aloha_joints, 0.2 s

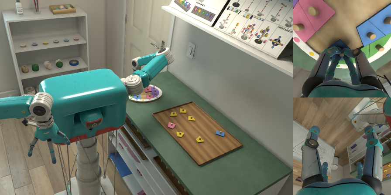R joints 115 78 -77 117 125 -98 -24, 341 -245 323, 0 0 -100, 0 100 0, 126, tips 0 -73 123, 72 0 123, 0 72 123, -72 0 123. L joints 91 126 116 99 76 58 146, -324 495 36, -1 0 -100, 97 -24 -1, 6, tips 0 9 123, 10 0 123, 0 -11 123, -10 0 123. Torso joints 446. Base. Camera 1119 -318 1094, -69 44 -57, 48 87 9
[1.581, 2.207, 2.021, 1.728, 1.332, 1.005, 2.547, 0.05, 0.000, 0.009, 0.123, 0.010, 0.000, 0.123, 0.000, -0.011, 0.123, -0.010, 0.000, 0.123, 2.009, 1.355, -1.339, 2.047, 2.189, -1.705, -0.411, 1.00, 0.000, -0.073, 0.123, 0.072, 0.000, 0.123, 0.000, 0.072, 0.123, -0.072, 0.000, 0.123, 0.446, 0.000, 0.000, 0.000]

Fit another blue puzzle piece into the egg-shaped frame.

[1.581, 2.206, 2.021, 1.729, 1.332, 1.005, 2.547, 0.00, 0.000, 0.010, 0.123, 0.009, 0.000, 0.123, 0.000, -0.010, 0.123, -0.009, 0.000, 0.123, 2.009, 1.355, -1.339, 2.047, 2.189, -1.705, -0.411, 1.00, 0.000, -0.073, 0.123, 0.072, 0.000, 0.123, 0.000, 0.072, 0.123, -0.072, 0.000, 0.123, 0.446, 0.000, 0.000, 0.000]
